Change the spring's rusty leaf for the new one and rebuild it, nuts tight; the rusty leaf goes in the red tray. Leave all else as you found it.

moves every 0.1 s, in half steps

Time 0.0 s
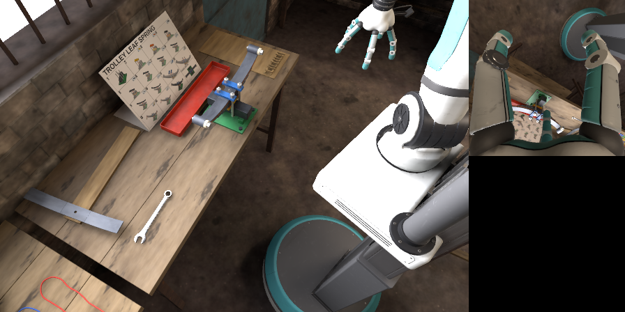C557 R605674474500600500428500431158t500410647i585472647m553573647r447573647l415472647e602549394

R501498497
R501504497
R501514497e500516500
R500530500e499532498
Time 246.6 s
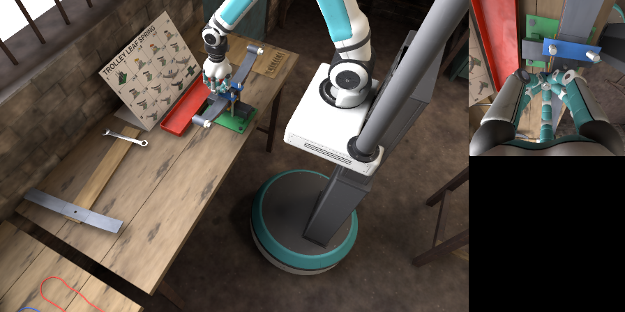C557 R480723475500600499538500408013t500486645i513496645m508511646r491512646l485495646e541582451

R503496503501404502500
R503496503500414500500
R503496501502440499500
R503496501500472500500
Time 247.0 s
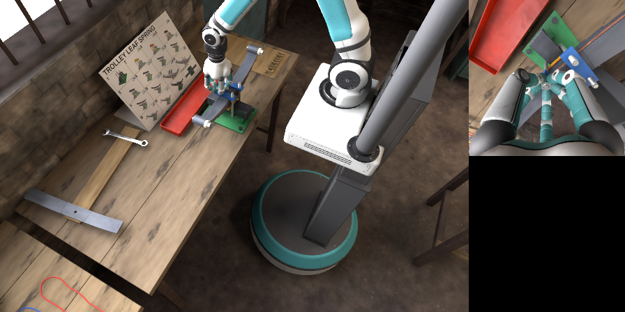C557 R480723475500600500581500441013t500485645i513496645m508511646r491512646l485495646e541582451

Rt500505497i491502495m493492494r507490493l511507493
Rt500504498i493501496m494494496r506492495l509506495
Ri492501496m494493495r506491494l510507494
R503496501501502502500t500502499i496501498m497496498r503495498l505503498
Rt500501500i499500500m500499500r500499500l501500500
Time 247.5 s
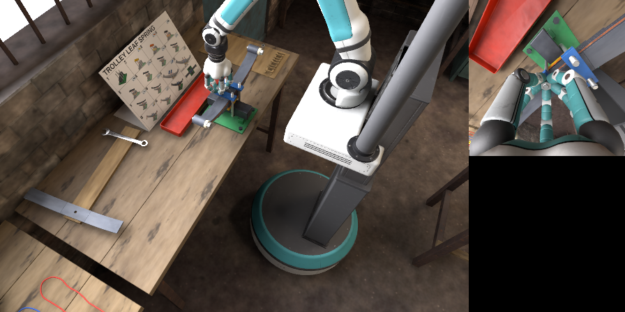C557 R480723475500600500581500441014t500485646i513496645m508512646r490513646l484495646e541582451

R503498501500504500500t500499500i501500500m500501500r500501500l500500499
R503498501m500501499r500500499l499500499
R503498501500504500500t500499499i501500499m500501499r500501499
Rt500498499i501499499m501501499r499501499l499500499
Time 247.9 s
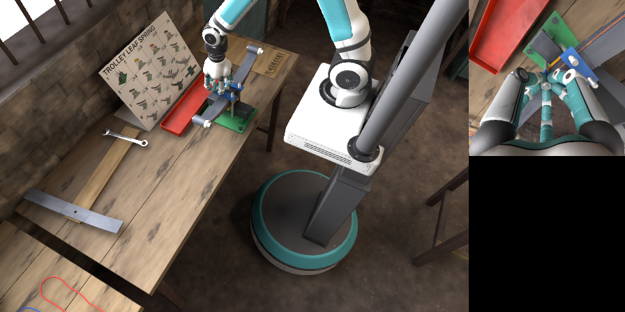C557 R480723475500600500579500439018t500483646i515495645m509513646r489514646l483494646e541582451

R503498501500530500500t500495500i505498500m503504500r497504500l495499500
R503498501500570500500t500495501i506498501m504505500r497505500
R503498501500594500500t500496501i506498501m504505501r498504501
R504498501500602500500i504499501l498499501
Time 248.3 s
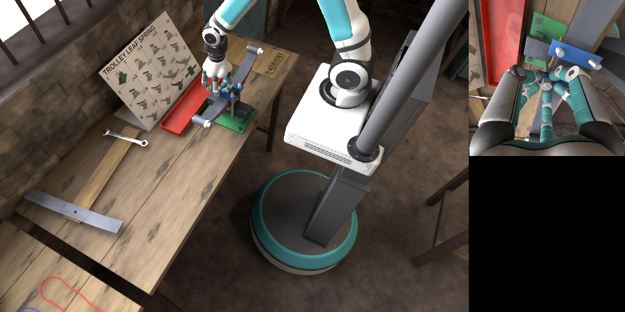C557 R480723475500600500536500407028t500478646i520493646m513518646r487518646l479493646e541582451

R504498501500604500500
R503498501500604500500t500499500
R503498501500602500500
R502500499500602500500
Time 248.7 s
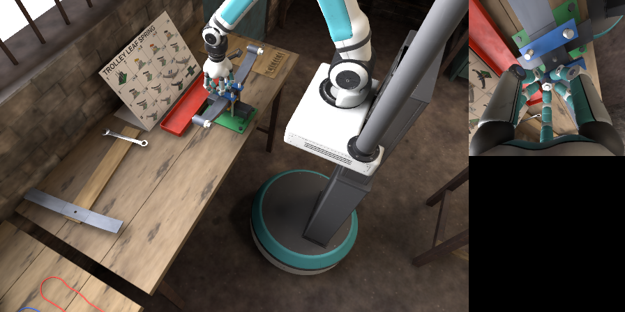C557 R480723475500600500460500409030t500477646i521493646m513519646r487519647l478493647e541582451

R502498499500602500500
R503498501500602500500
R503498501500604500500
R503498501500604500500
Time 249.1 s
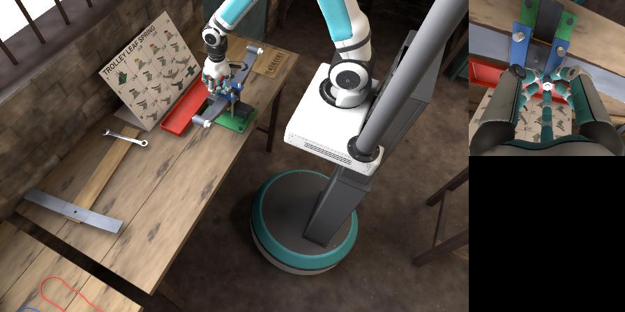C557 R480723475500600500407500464030t500477646i521493646m513519646r487519647l478493647e541582450

R503498501500602500500
R503498501500602500500
R503498501498602501500
R503498501498602501500
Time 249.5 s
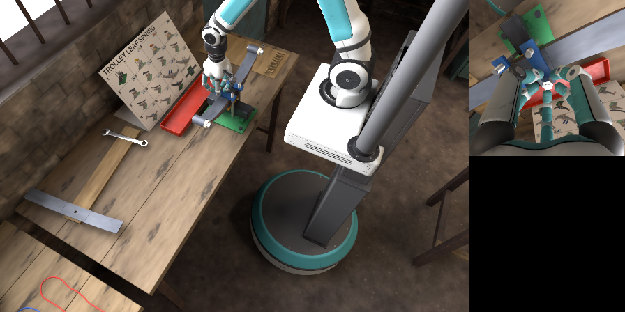C557 R480723475500600500409500540030t500477646i521493646m513519646r487519647l478493647e541582451

R503498501500604500500
R504500501500604500500
R504500501500602500500
R503498501500602500500
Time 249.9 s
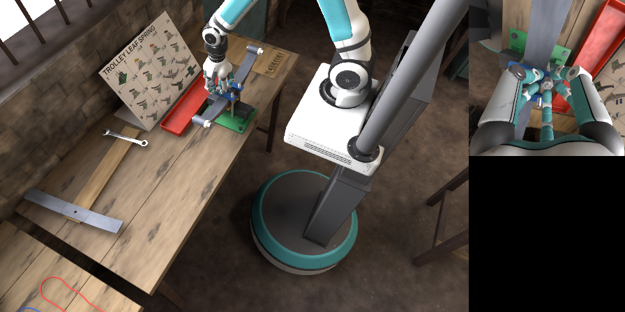C557 R480723475500600500464500593030t500477646i521493646m513519646r487519647l478493647e541582451

R502498499500602500500
R502498499500602500500
R503498501500604500500
R503498501500604500500
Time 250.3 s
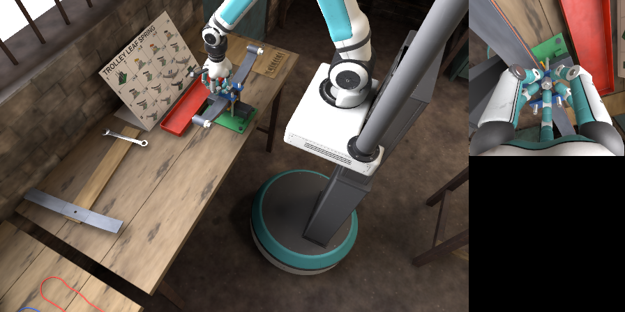C557 R480723475500600500541500591030t500477646i521493646m513519646r487519647l478493647e541582451

R503498501500602500500
R503498501500602500500
R503498501500600500500
R504498501502590499500
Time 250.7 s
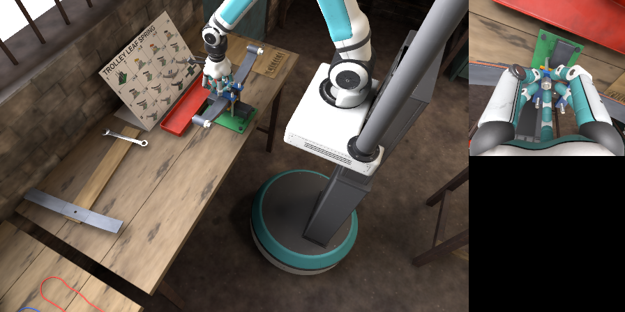C557 R480723475500600500593500538030t500477646i521493646m513519646r487519647l478493647e541582451

R504498501502572499500
R503498501501540502500
hold
hold
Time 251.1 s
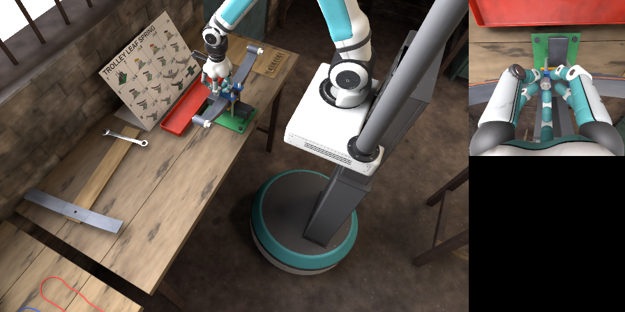C557 R480723475500600500599500513030t500477646i521493646m513519646r487519647l478493647e541582451

R502498499500498500500r500499500l501500500
Rt500503500i497501500m498497500r502496500l504501500
R504498501500496500500t500504500i496501500r503496500l505502500
Rt500504500m497496500r503496500l505502500
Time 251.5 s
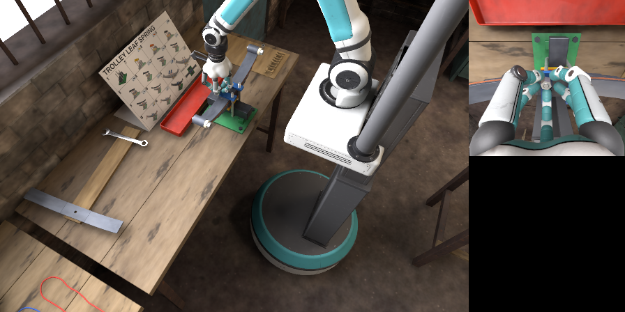C557 R480723475500600500599500515024t500480646i519494646m512517646r488516647l481494647e541582450

R503498501500496500500t500504500i496501500m497496500r503496500l505502500
Rt500504500i496501500m497496500r503496500l504501500
R503500501500496500500t500501500i500501500m500499500r501499499l502500499
R503498501500490500500t500503498i496502497m497496497r503495496l506502496
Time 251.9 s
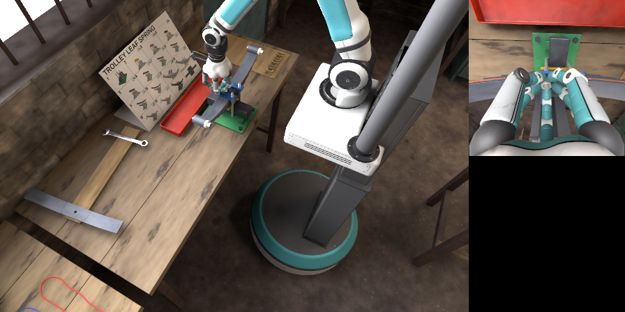C557 R480723475500600500598500518017t500483646i516495646m510513646r491513647l484495647e541582450

R503498501500454500500t500505497i492503495m495493495r506492494l510503494
R503498501500416500500t500506496i491503495m494492495l510504494
R503496501500400500500t500506497l510504495
R503496501498398501500t500506497i490502495m495492495r507492495l511505494
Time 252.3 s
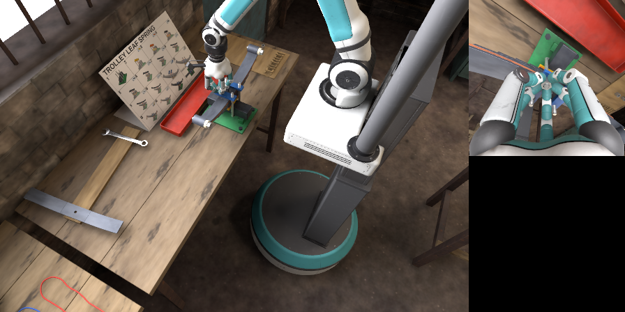C557 R480723475500600500569500572014t500484645i515496645m508512645r491512645l486495646e541582450

R503496501498396501500t500507496i489503494m494491494r507491494l512506493
R504496501500396500500t500508496i488503493m493490493r508490493l513506492
R504496501500396500500
R504496501500398500500i488504493r507491494l512505493
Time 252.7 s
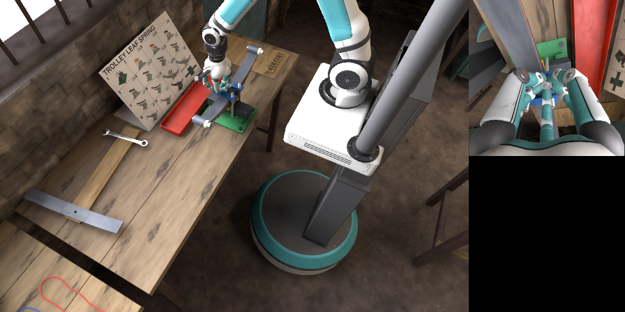C557 R480723475500600500498500600013t500485645i515495645m509512645r492511645l487495646e541582450

R504496501500398500500
R504496501500396500500
R504496501500396500500
R504494501500396500500
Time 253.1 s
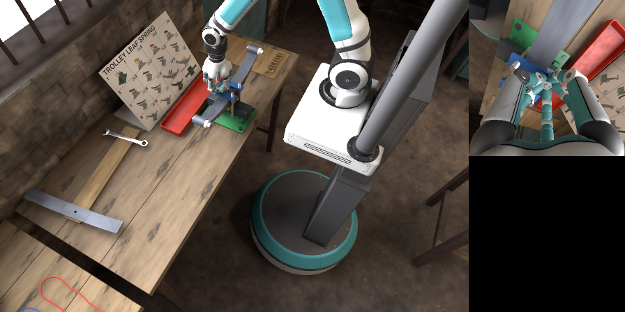C557 R480723475500600500427500569013t500485645i515495645m509512645r492511645l487495646e541582450

R504494501500396500500
R505496502500398500500
R505494502500398500500
R505494502499396498500
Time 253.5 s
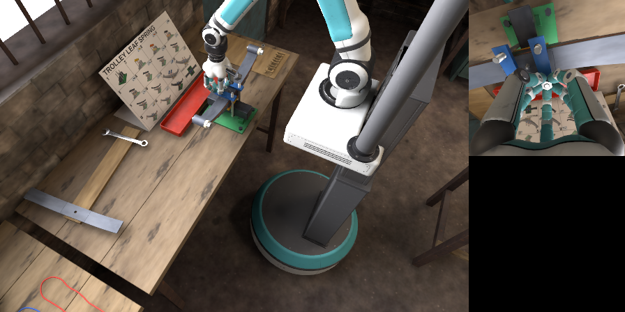C557 R480723475500600500400500497013t500485645i515496645m509512645r492512646l487496646e541582450

R505494502499396498500m492489492
R504498501500396500500
R504498501500396500500
R505498502500398500500
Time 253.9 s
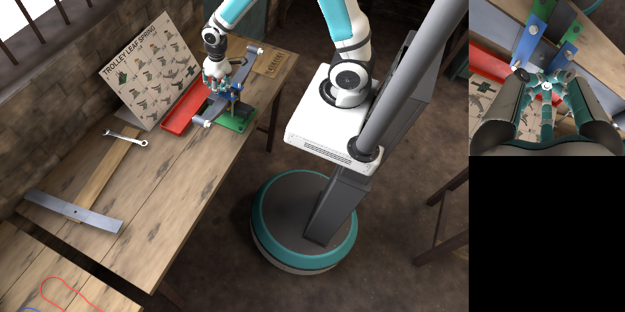C557 R480722475500600500432500427013t500485645i515496645m509512645r492512646l487496646e541582450

R505498502500398500500
R505498502500396500500
R505498502500396500500
R505498502500396500500
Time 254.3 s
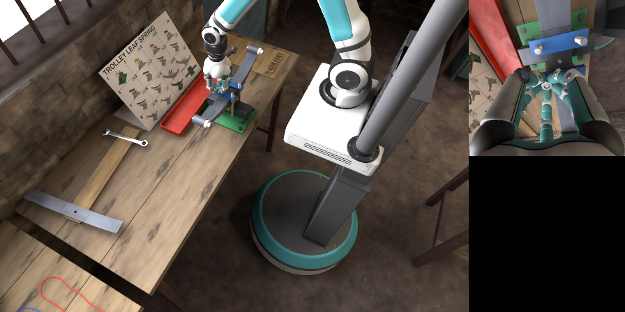C557 R480722475500600500504500400013t500485645i514496645m509512645r491512646l486496646e541582450

R505498502500396500500t500506496m493488492r508491493
R505498502500398500500
R504498501500404500500
R505496502501412502500
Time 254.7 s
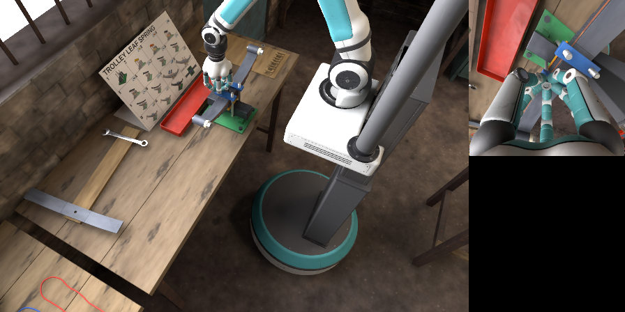C557 R480722475500600500571500430013t500485645i514495645m509512645r492511645l486496646e541582450

R503496503501440502500
R503498503500474500500
hold
hold
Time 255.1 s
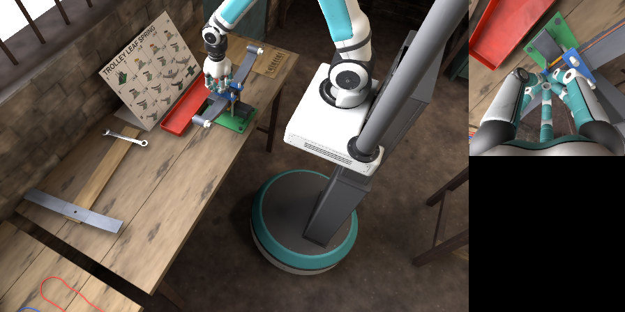C557 R480722475500600500584500446013t500485645i514495645m509512645r492511645l486496646e542582450

R503488501
R503478501
R503476503
R503478503
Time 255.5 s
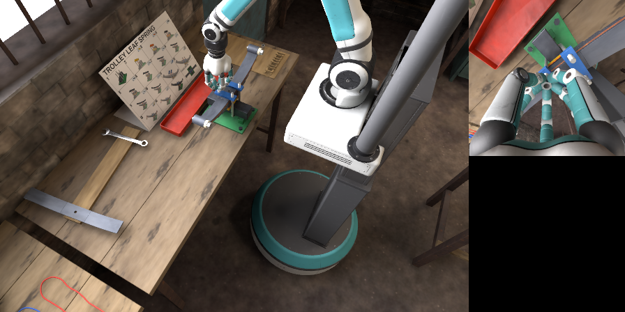C557 R480718475500600500584500445013t500485645i515495645m509511645r492511645l486496646e544580449

R503486501t500505497i490505494m493491493r507494495l509504494
Rt500503499i492504496m494493495r505496497l507503496
hold
Ri492504495
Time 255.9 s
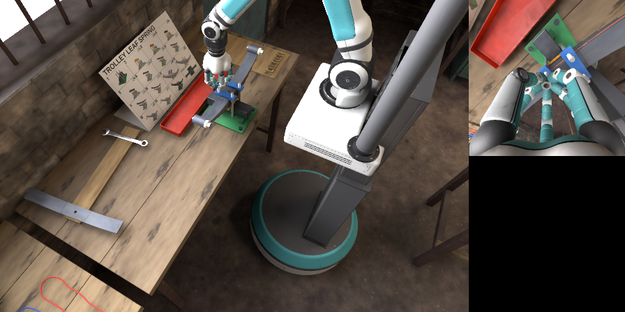C557 R480717475500600500584500445014t500484645i515495645m509512645r492512645l486496646e545580449

R503494501t500504498
R503480503500502500500i491504495
R507464508500508500500
R519454531500534500500
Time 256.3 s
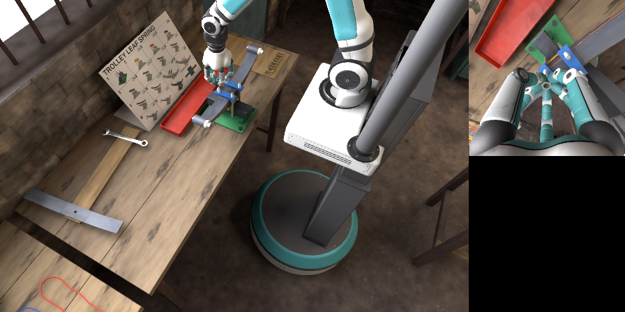C557 R481712476500600500580500440014t500484645i515495645m509512645r492512645l486496646e547578448

R535452558500562500500
R544464578500582500500t500505497m494492494r505494496l508503495
R547482589500594500500t500506497i489504494m493491494r506493496l510503495
R551494593500600500500i488505493m492489493r507492495l511504494
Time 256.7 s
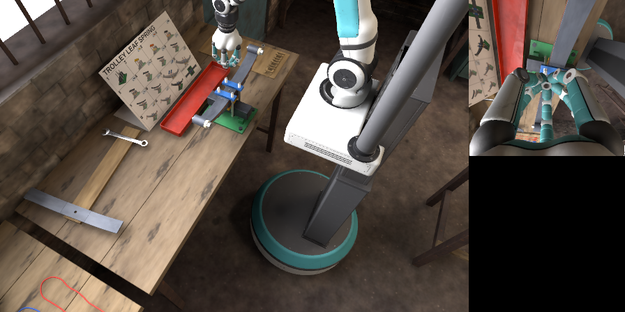C557 R490706494500600500527500404014t500485645i515496645m509512645r492512646l486496646e554576451

R551498593500600500500t500507496i487505492m492489492r508492494l512504493
R550498591502598499500
R552498590501598497500
R552498592501600497500
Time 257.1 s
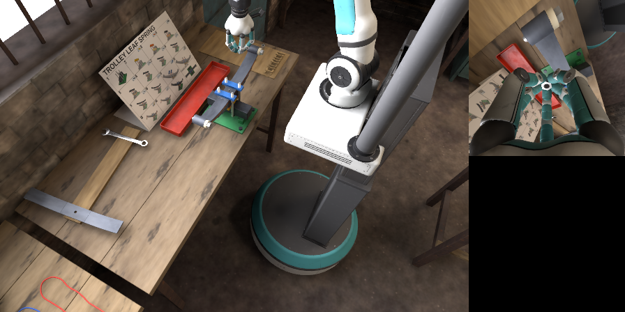C557 R501706514500600499453499412013t500485645i515496645m509512645r492512646l486496646e557577458

R551500593502600499500
R550500591502598499500
R550500591500598500500
R550506591500598500500
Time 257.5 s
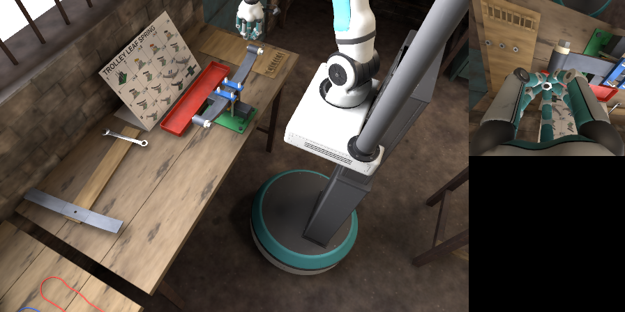C557 R512706534499600499405499468013t500485645i515496645m509512645r492512646l486496646e558580467

R549516589502598499500
R546538579501590497500
R540560569502576499500
R527582548502554499500
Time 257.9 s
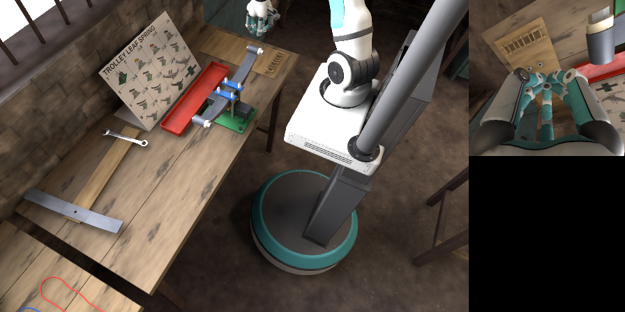C557 R521717551500600499405500531013t500485645i515496645m509512645r492512646l486496646e558587480

R515596526502532499500
R508602510502514499500
R502604499
R496602495
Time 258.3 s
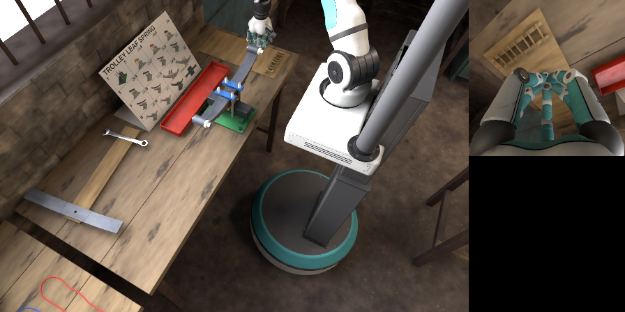C557 R522740554501600499408501540013t500485645i515496645m509512645r492512646l486496646e553599493

R489594493
R473570488
R458544483
R461530484
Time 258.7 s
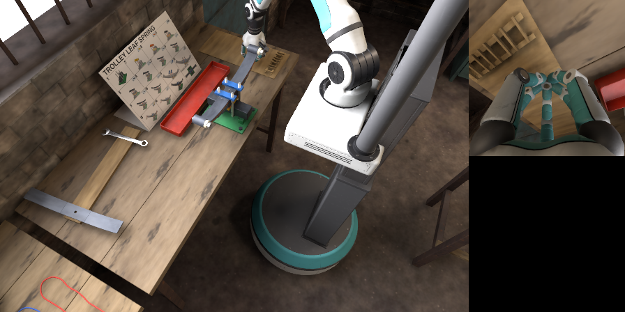C557 R515754551501600500408501540013t500485645i515496645m509512645r492512646l486496646e546609498

R475528488t501505498i489504493m493490493r506494495l509504495
R487526494t500503499i491504495m494492495r505495497l506503497
R497524497
R502512499m495492494l507503496
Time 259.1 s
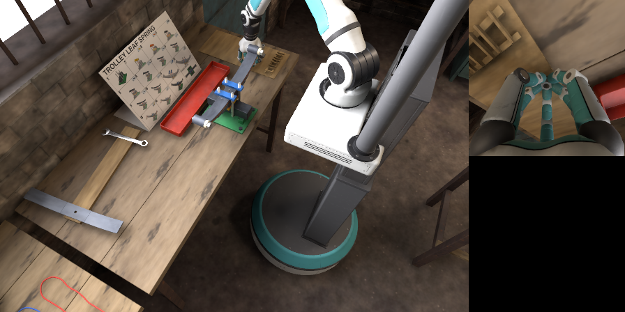C557 R513760550501600500408501540014t500484645i515496645m509512645r491512646l486496646e543614500

hold
R502498499501500502500
hold
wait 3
R501498497
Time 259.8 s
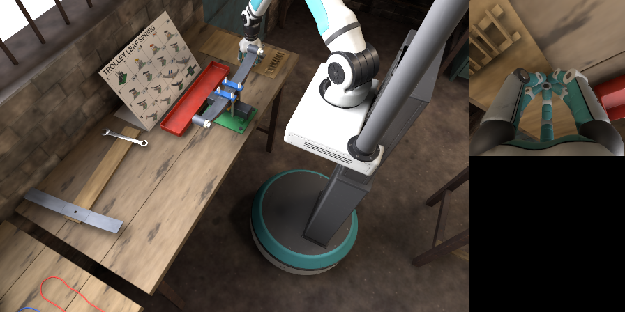C557 R513760551500600500408500540014t500484646i515496645m509512645r492512646l486496646e543614500

R501498496
hold
hold
hold
R501498497500502500500t500502499i495502498m497496498r503497498l504501498
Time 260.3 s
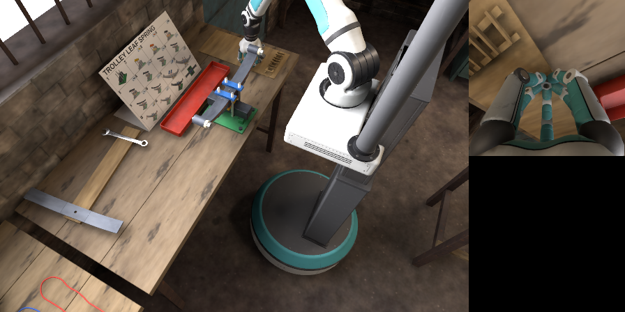C557 R513760550500600500408500540014t500484646i515496645m509512645r492512646l486496646e543614500

Rt500501500i499500500m500499500r500499500l501500500
R502498499500504500500t500499500i501500500m500501500r500501500l499500500
Rr499501500
Rt500499499i501500499m500501499l499500499
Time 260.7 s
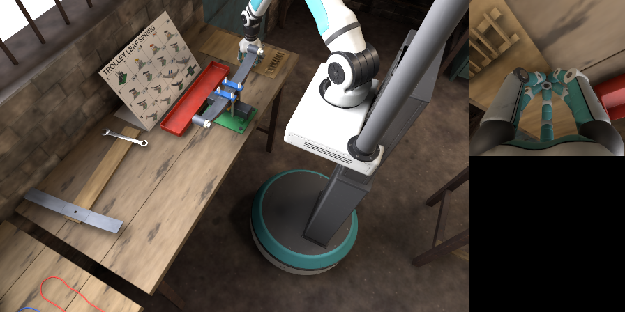C557 R513760550500600500409500542017t500483646i516495645m510513645r490513646l484495647e543614500

Rt500498500m501501500r499501500l499500500
Rt500495500i505498500m503504500r497505500l495498500
Rt500494501i506498501m504505501r496506500l493498500
Ri506498501
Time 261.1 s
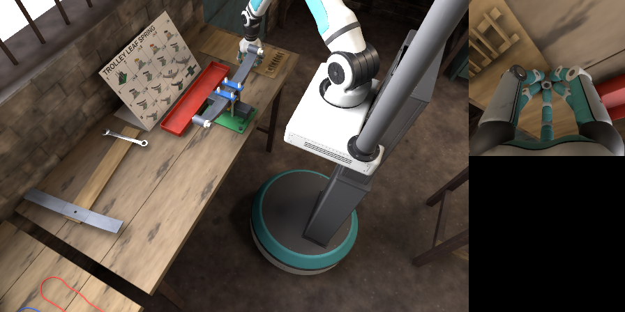C557 R513760550500600500409500542027t500478646i521494645m512517645r488517646l480494646e543614500

Ri503499501
R501486497t500498501m501502501
R501468497t500499500r499501500
R516460503
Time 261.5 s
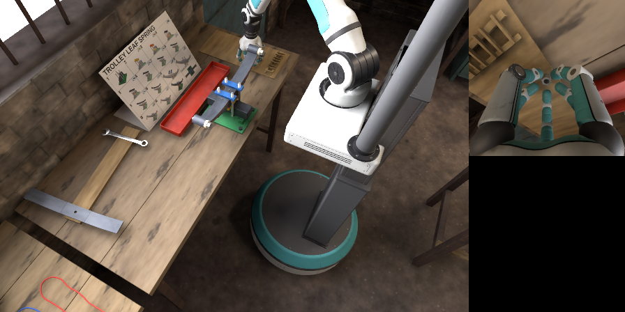C557 R513756550500600500409500542032t500476647i523493646m514519646r486519646l477493646e544612499

R540462512
R547452514
R539432510
R523408507
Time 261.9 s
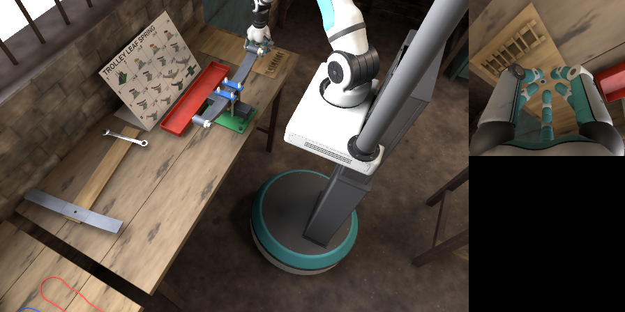C557 R522743553500600500409500542032t500476646i523493646m514519646r486520646l477493646e550604496

R511394501
R501388496499502498500
R497388491499506498500
R489396474500514500500
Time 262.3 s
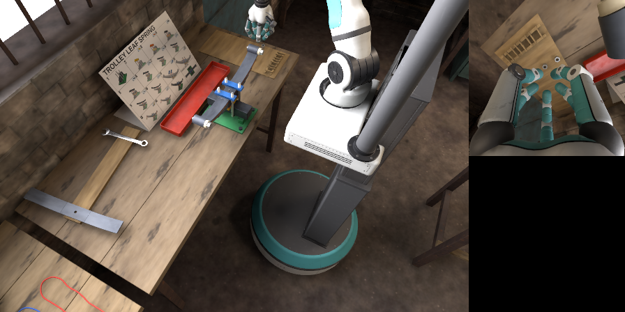C557 R522719552500600501411500545032t500476646i523493646m514519646r486520646l477493646e556591485

R481406451498526501500
R471428427498540501500
R463454411500550500500
R459476400499554498500
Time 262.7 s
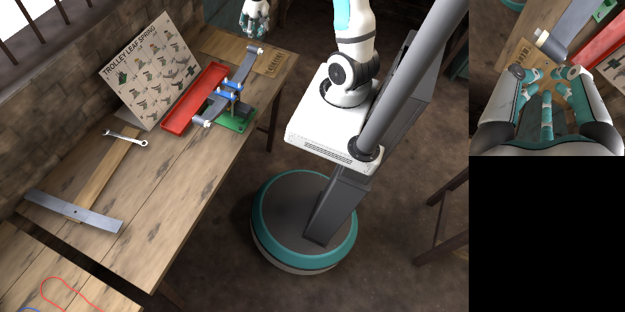C557 R514706535500600501430499571032t500476646i523493646m514519646r486520646l477493646e559581470

R458490396498558501500
R457498398498558501500
R459500398498558501500
R458498396498558501500
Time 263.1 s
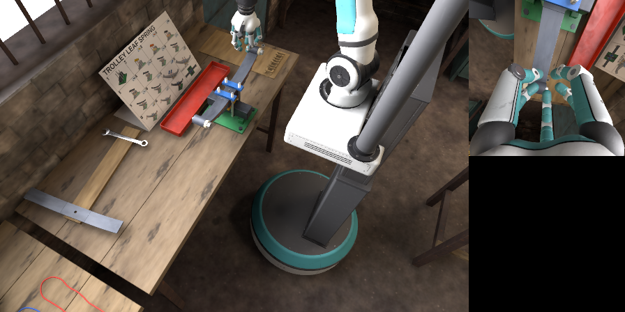C557 R505705512500600500467500594032t500476646i523493646m514519646r486520646l477493646e559577458

R458498396498560501500
R459500398498560501500
R459500398499558503500
R459504398499558503500
